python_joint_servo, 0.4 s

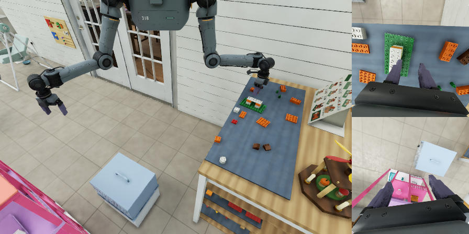R joints 16 15 41 74 2 -96 -45, 415 -602 1007, 0 0 -100, 0 100 0, 94. L joints 3 6 96 86 -55 -94 13, 85 646 955, 0 0 -100, -81 58 0, 44. Torso joints 670. Base. Camera 1125 180 1698, -71 -7 -70, -8 100 -2
right.servo_j([0.281, 0.258, 0.714, 1.294, 0.038, -1.673, -0.789])
right.gripper.move(0.094)
left.servo_j([0.048, 0.105, 1.673, 1.507, -0.952, -1.638, 0.225])
left.gripper.move(0.044)
torso.move(0.670)
base.move(0.000, 0.000, 0.000)

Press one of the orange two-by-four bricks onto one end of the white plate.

left.servo_j([-0.065, 0.189, 1.808, 1.359, -0.965, -1.550, 0.091])
left.gripper.move(0.049)
